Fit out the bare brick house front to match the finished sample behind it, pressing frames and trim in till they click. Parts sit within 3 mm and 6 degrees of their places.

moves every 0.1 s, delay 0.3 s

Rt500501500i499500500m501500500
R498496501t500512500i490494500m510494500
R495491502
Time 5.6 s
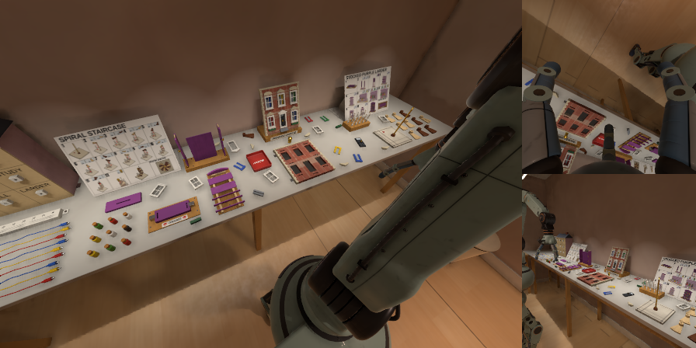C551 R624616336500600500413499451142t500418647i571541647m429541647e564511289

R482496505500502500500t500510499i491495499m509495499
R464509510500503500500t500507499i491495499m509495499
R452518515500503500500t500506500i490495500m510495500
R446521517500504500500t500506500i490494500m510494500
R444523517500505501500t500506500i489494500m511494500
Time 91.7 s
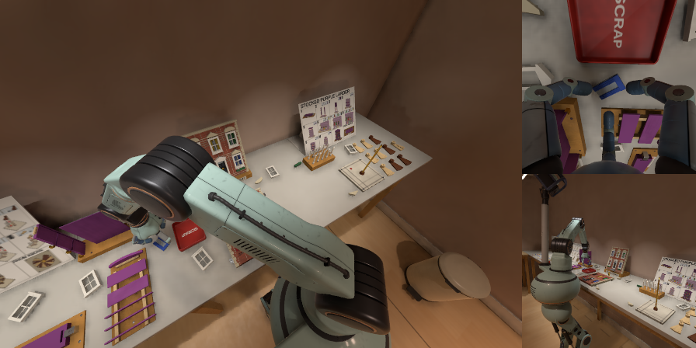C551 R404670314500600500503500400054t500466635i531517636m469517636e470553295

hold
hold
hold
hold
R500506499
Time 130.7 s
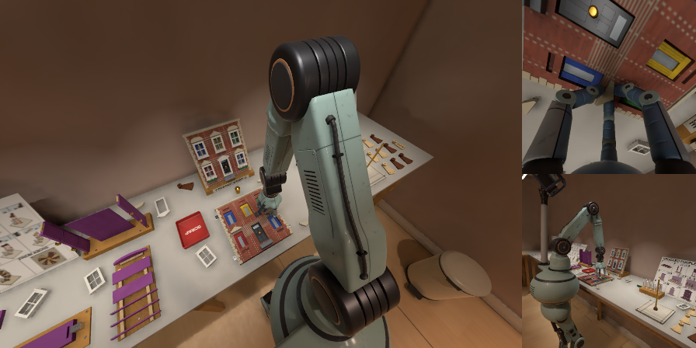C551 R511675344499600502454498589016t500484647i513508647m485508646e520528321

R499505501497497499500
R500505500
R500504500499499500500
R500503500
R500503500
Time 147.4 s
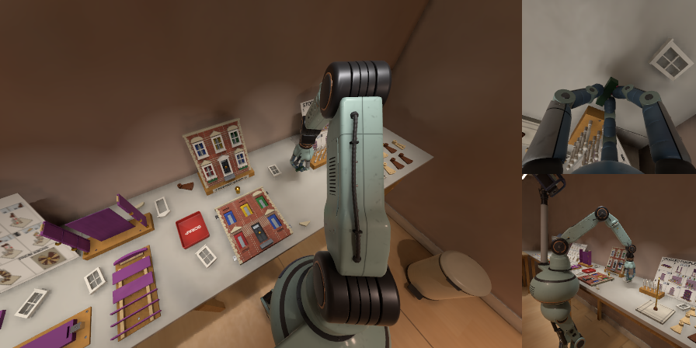C551 R551665398501600501452499588012t500483647i511508645m491507645e546540337

Rt500507497i501496500m500494499
Ri497497498m504496498
B498503500
B493508500
B489515500
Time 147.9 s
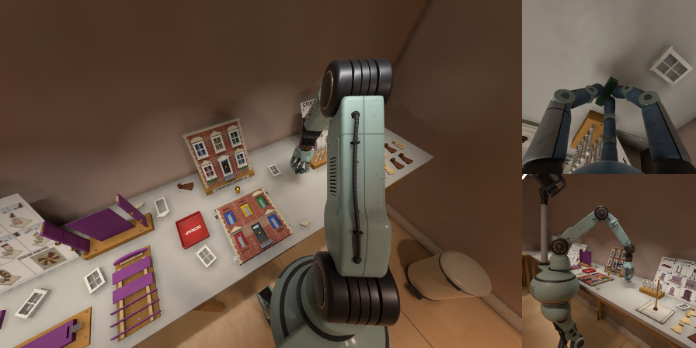C551 R550666396500600500453499588012t500482647i511507645m491507645e546539337

B485521500
B481526500
B477530499
B476533499
R500499499 B475534500
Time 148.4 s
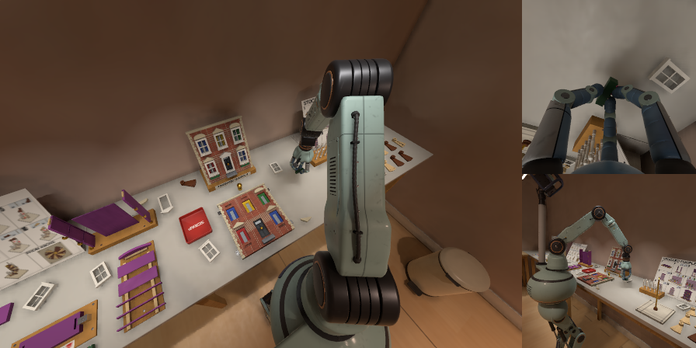C551 R550666396500600500453500588012t500482647i510507645m491507646e546539337

B475534500
B475534500
Rm503494497 B477532500
B479528500
B482524499
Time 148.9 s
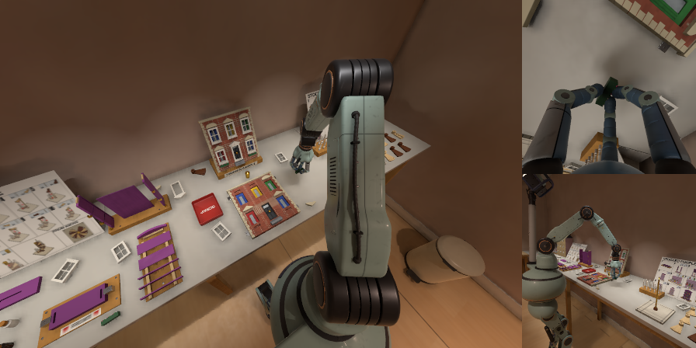C551 R550666396500600500453500588012t500482647i510507645m491507646e546539337

Rm504496497 B486519499
B490514500
B494508500
hold
hold
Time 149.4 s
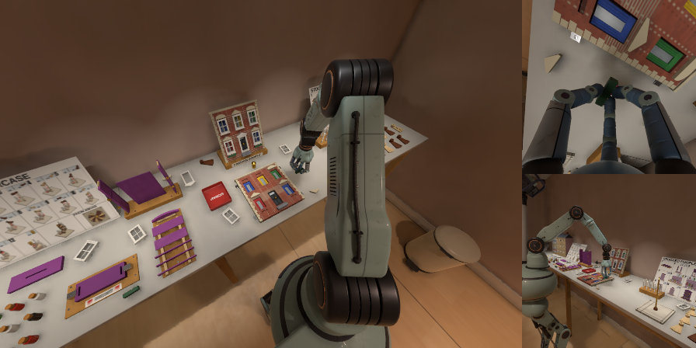C551 R550666396500600501453499588011t500482647i510507645m491507645e546539337

hold
hold
Rm502495498
hold
hold
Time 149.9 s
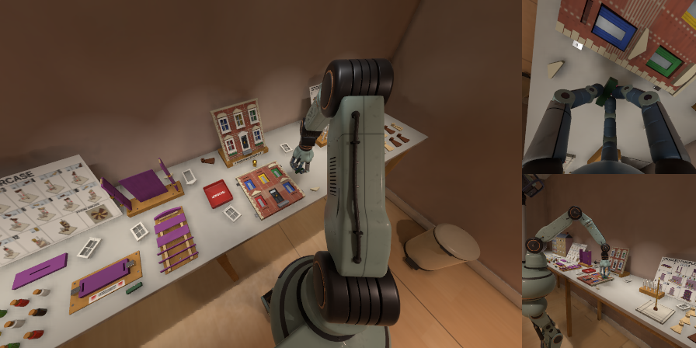C551 R550666396500600500453500588011t500482647i510507645m492507645e546539336

R498498494
R496496485501500501500
R492500469502499502500
R488506455503499502500
R486511449503499502500
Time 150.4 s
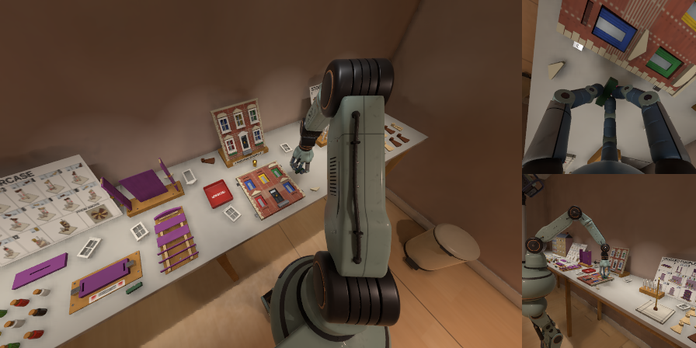C551 R550666394500600500453500588011t500482647i510507645m492507645e546538336

R487513453502500502500
R492516470
R497516488500500501500
R500510498
hold
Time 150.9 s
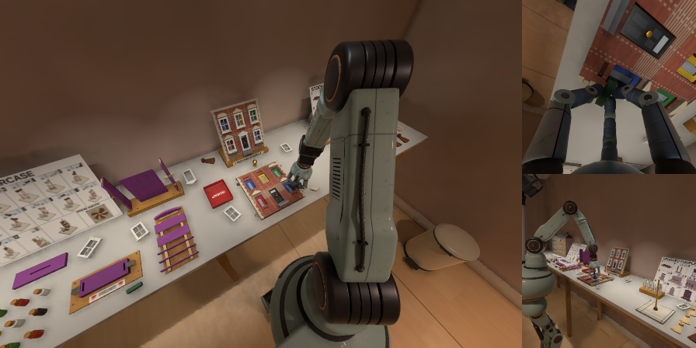C551 R544669373496600505452493587011t500482647i510507645m491507645e543530328

hold
hold
R499501501498499499500
R499503502496499499500
R498504502493499498500
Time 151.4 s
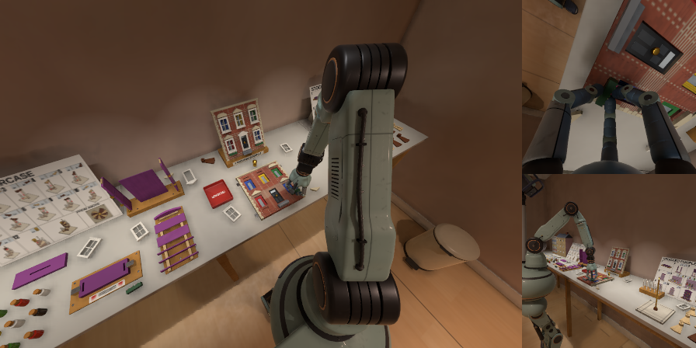C551 R543674369495600506452493587011t500482647i510507645m491507645e543532330

R498505502492499497500
R499505501493499497500
R500504501495499498500
R500503501
R499504500
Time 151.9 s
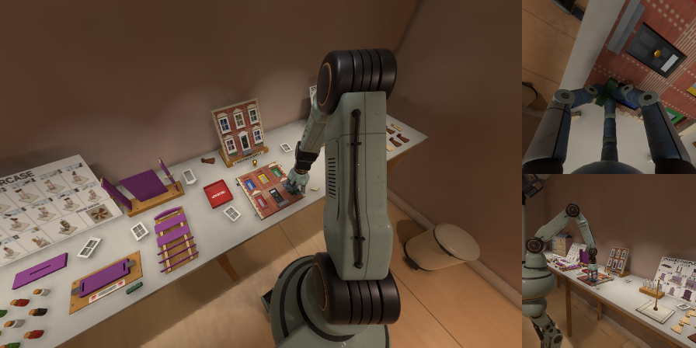C551 R542675370498600496450502587011t500482647i510507645m491507645e542535333

R499503500
R500503500
Rm504496498
hold
hold
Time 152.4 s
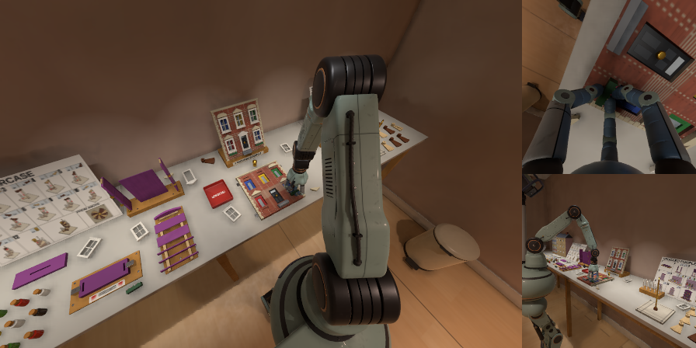C551 R542677370500600492450507586011t500482647i509507644m491507645e541537335

Rt500503499i499499500m502498499
R499502500t500499500i500499500m499500500
Rt500498500i502501500m497501500
R499500500t500496500i504502500m495502500
R500497499t500490500i512506501m487506501
R501494500t500483499i519509501m481509501
R503487500500503499500t500488500i516508502m484508501
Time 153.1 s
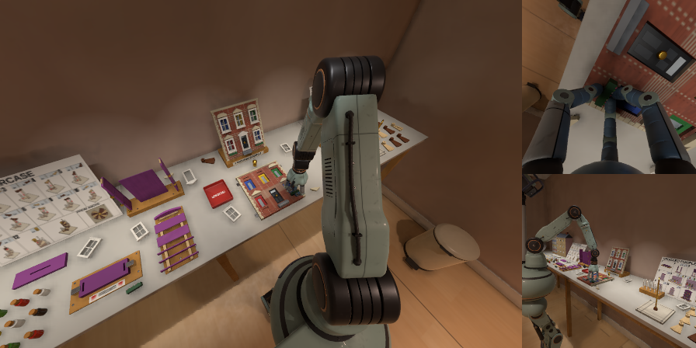C551 R542678370500600492450507586013t500481647i509508644m491508645e541538336

R506482501500508499500
R515485503501521499500i505502501
R525492506502534498500m498501500
R530496507502540498500
R531498506503541498500
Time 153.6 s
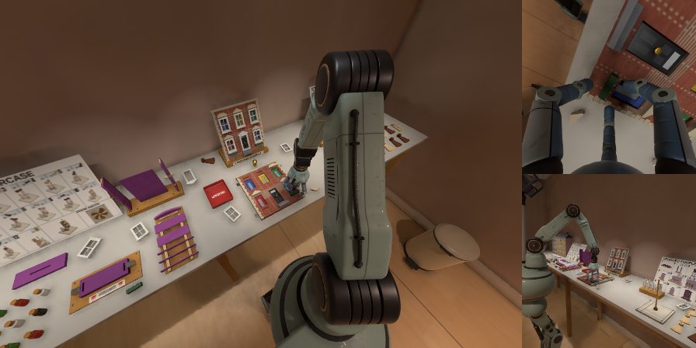C551 R544672370501600492455507589050t500465647i527517646m472517646e542534332

R531498506503541498500
R530498506502541498500
R529498506502540499500
R527498506503537499500
R519502503502526499500
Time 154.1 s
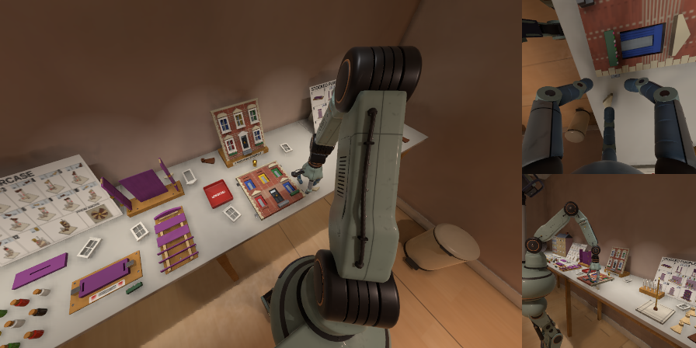C551 R559670374500600497526503597053t500465647i529517646m470518646e551533331

R511506501501515500500
R504505501
hold
hold
R500500500
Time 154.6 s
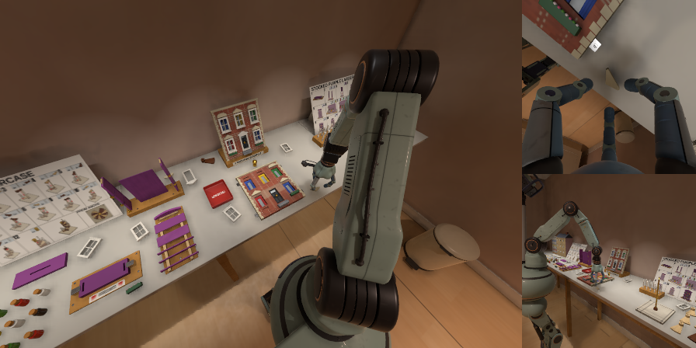C551 R571670376500600500574500567053t500465647i529517646m470518646e557534331

R500501500t500506500i496498500m503497500
R500507500
R499514500t500506500i496498500m503498500
R499520500t500506500i496497500m504498500
R499522500500501500500t500506500i496497500
R500517500t500506500i496497500m504498500
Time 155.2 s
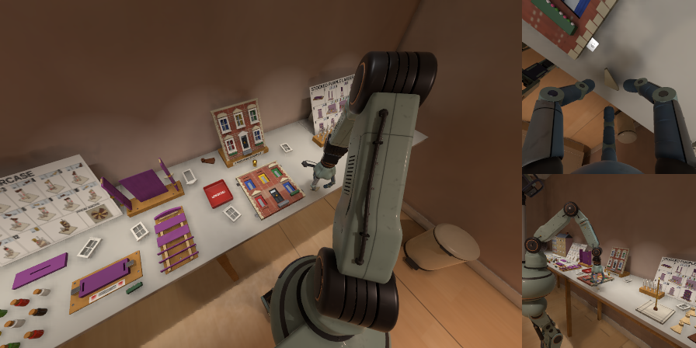C551 R571672376500600500574500567047t500469647i527516646m472516646e558535332

R500510500t500506500i496498500m504498500
Rt500506500i496498500
R500501500t500506500i496498500m504498500
Rt500506500i496498500m504498500
Rt500506500i496498500
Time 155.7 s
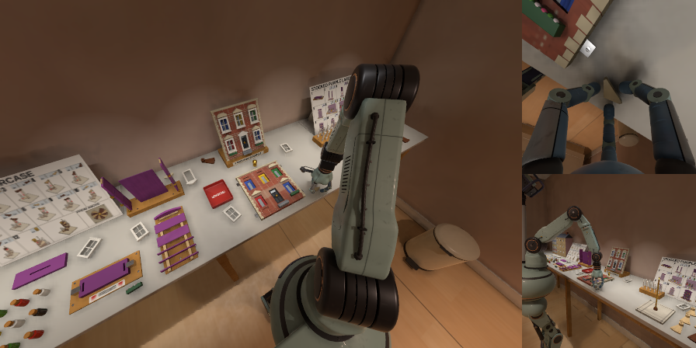C551 R571681376500600500575500566033t500478647i522512646m477513646e559542337

Rt500506500i496498500m504498500
Rt500506499i496497500m504498500
Rt500500499i500499499m504498500
Ri501499499m504498500
Rm504497500
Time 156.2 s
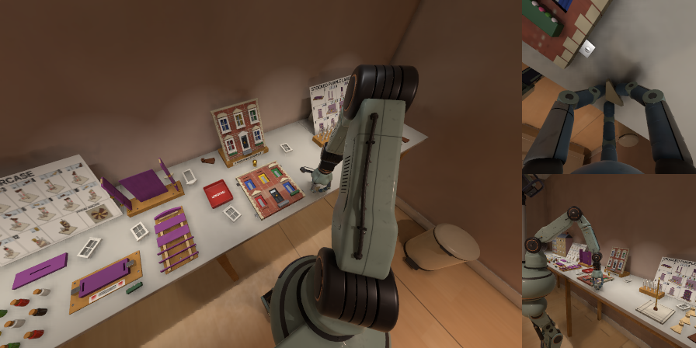C551 R571682376500600500575500566020t500487647i517510647m482511646e559542338

Rm504497500
R500499500t500503499i496498499m502499499
R500492500t500504498i494497497m504498497
R498483500500498500500
R492471503500489499500t500504499i494497498
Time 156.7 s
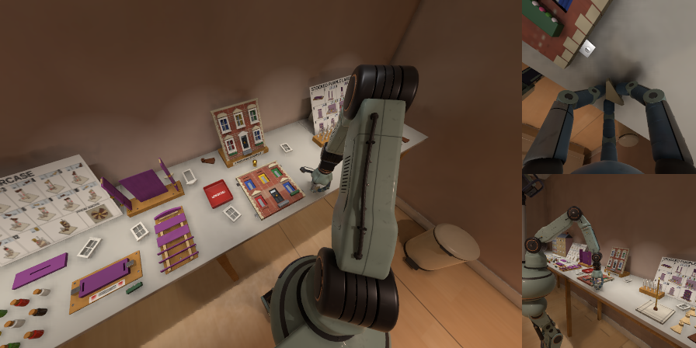C551 R571682376500600500575500566017t500486647i518510647m487508647e559542338

R484464507499478499500
R476471510499468500500
R472485512499461501500t500504498i494496497m505498498
R471495512499458500500i493495497
R470500513500457500500t500505498m506497498
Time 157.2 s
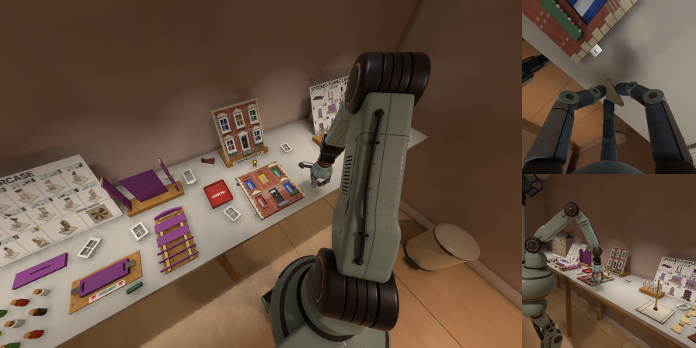C551 R567670378501600500562500578015t500488646i517510647m487507646e555534332

R469502513499458501500
R469502512499458501500
R469502512500457501500i492496496
R470503513500457501500
R470503513500458500500
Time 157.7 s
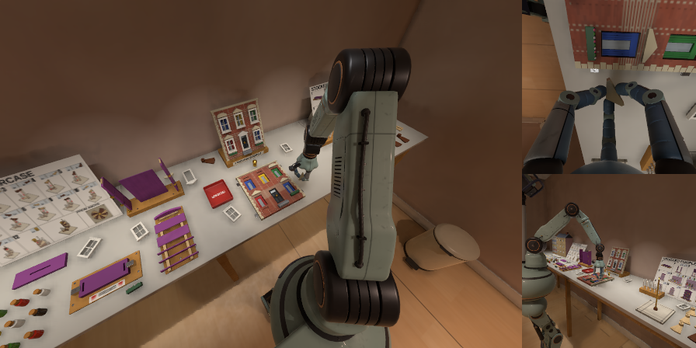C551 R551666384501600499489501599015t500488646i517510647m487507646e546534332

R470503512500457500500
R470502512499457501500
R470502513499457501500
R470503512500458501500
R469502512500458501500
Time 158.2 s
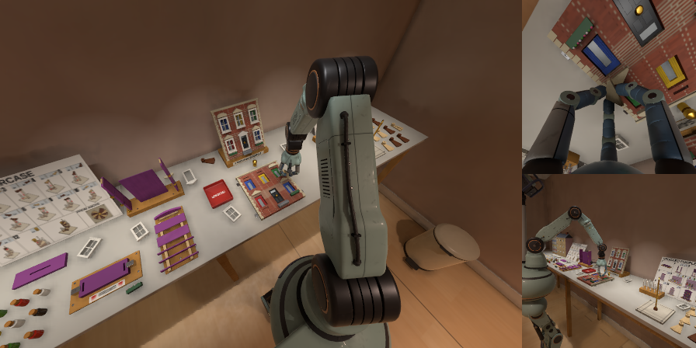C551 R535667391501600498420502559014t500488647i517510646m487507646e537538336

R470502512500458501500
R470502513500457502500t500505497m506499497
R470503512499458501500
R470503512500458501500
R471504512500459502500
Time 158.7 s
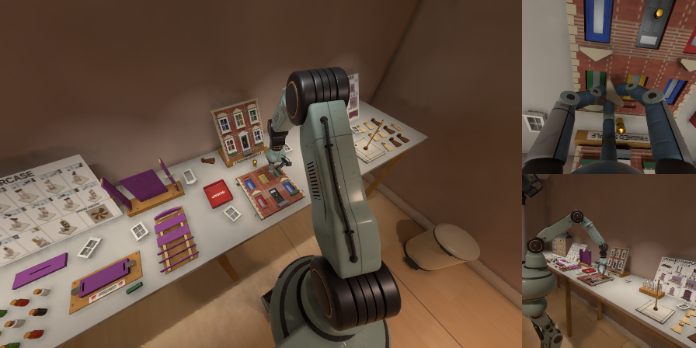C551 R518669398501600498402500481014t500488646i517510646m487507646e529544339

R474506511500463501500
R484512507500476501500
R493515503500490501500
R499510501t500503499i493496497m504498499
Rt500502499i494496497m503499499
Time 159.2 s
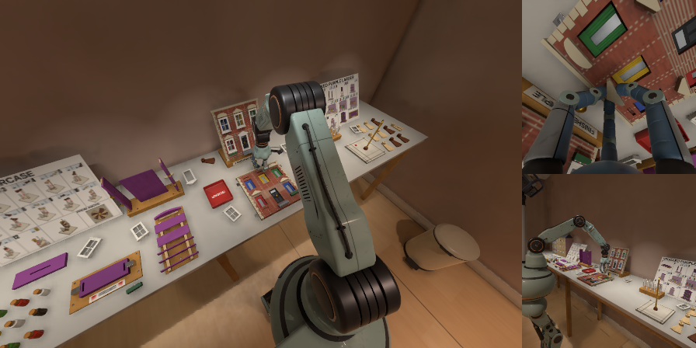C551 R502671405501600497443498418014t500489646i517510646m488508646e521553342

hold
hold
R499503499501500500500
R498506499502499500500
R499506499
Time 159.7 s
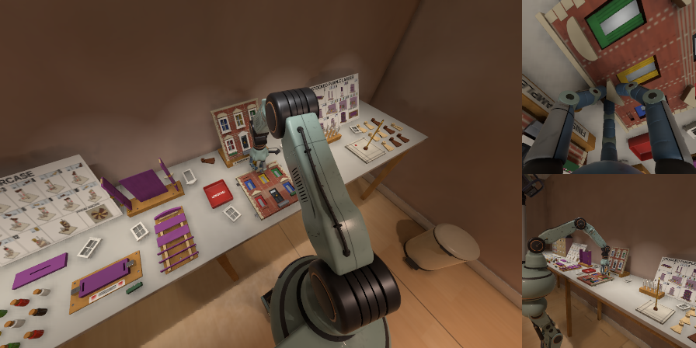C551 R500675405500600497451497413015t500488646i517510646m487508646e519556344

R500505500
R500503500
R500502500
hold
R500501500
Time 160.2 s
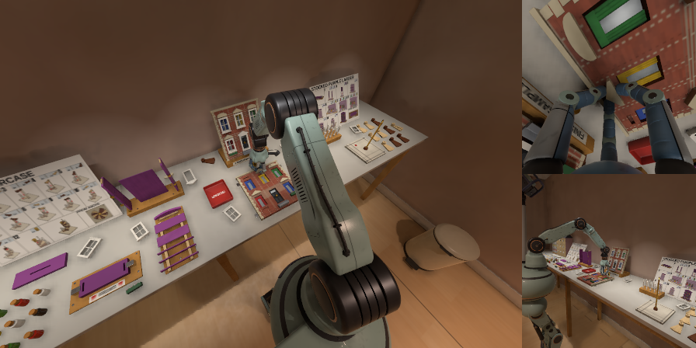C551 R500677405500600499452499412015t500488646i517510646m487508646e519557344

hold
hold
R500501500500500499500t500501499i497498499m502499499
Rt500501500i499500500m500500501
Rt500498500i502501500m498501500
R500500500t500496500i504502500m496503500
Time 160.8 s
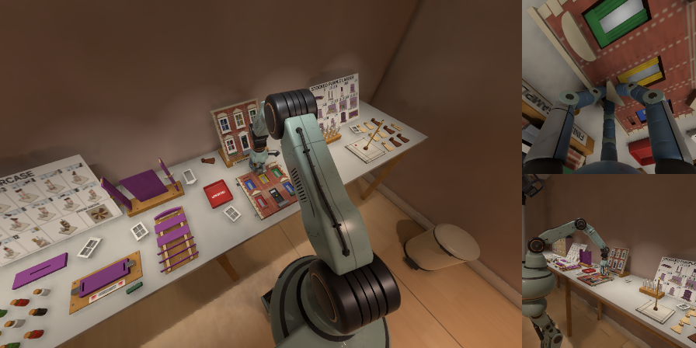C551 R500678405500600499452499412015t500488646i517510646m487508646e519557344

R500498500t500486500i509505500m490506500
R500494500t500478500i517510500m481511500
R499487499t500483500i511506500m486508500
R496480495500502500500t500490500i505503500
R486476483500508500500m498501500
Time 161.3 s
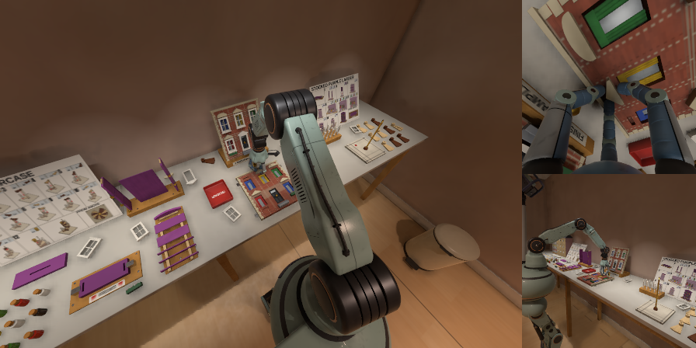C551 R500678405501600499452499412025t500482646i521512646m483510646e519557344

R474477469500514500500
R466485459500518500500
R462494455499519500500
R461500455499520500500
R460501454500521500500
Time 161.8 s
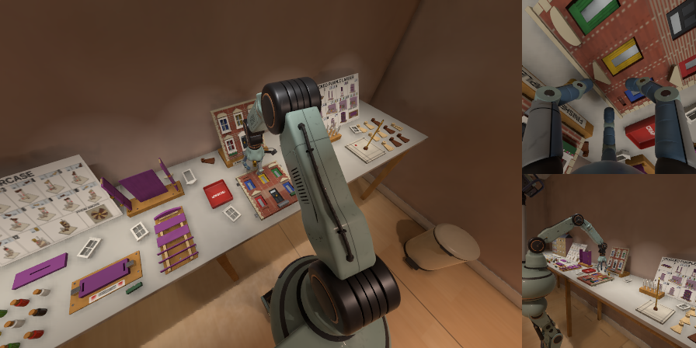C551 R493667398501600499442500419054t500465646i531518647m470518646e516547337

R461501454500521500500
R461501454499521500500
R462502454499520501500
R461501454500520501500
R461501454500521500500
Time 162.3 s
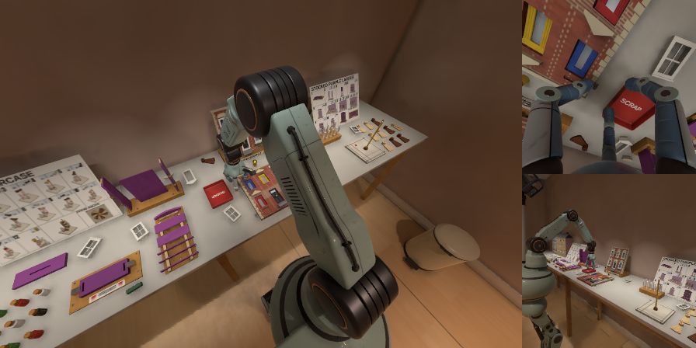C551 R472666372501600500415501447054t500465646i531518647m470518646e505539325

R462501454499521500500
R461501454499521501500
R461502455500521501500
R461502454500521500500
R461501454499520500500
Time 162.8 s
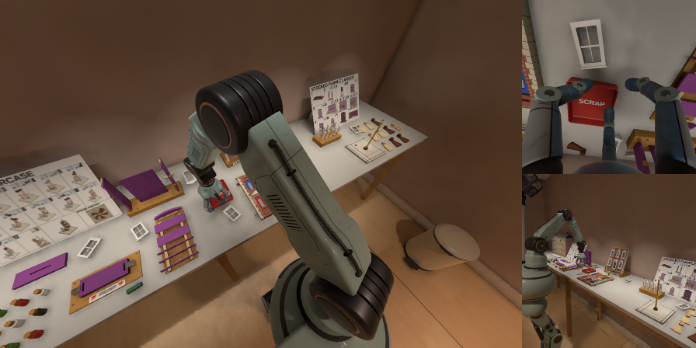C551 R450667347501600500401501484054t500465646i531518647m470518646e493537312

R461501454499520501500
R461501454500521501500
R461501454500521501500
R461501454499521501500
R462502454499520501500
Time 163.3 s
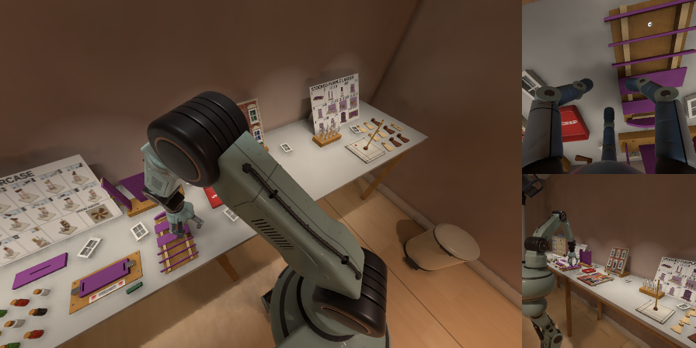C551 R429667321501600500403501523054t500465646i531518647m470518646e481539299

R462502454500520501500
R462501455500521500500
R462501455499521500500
R463501456499519501500
R467502461500517501500
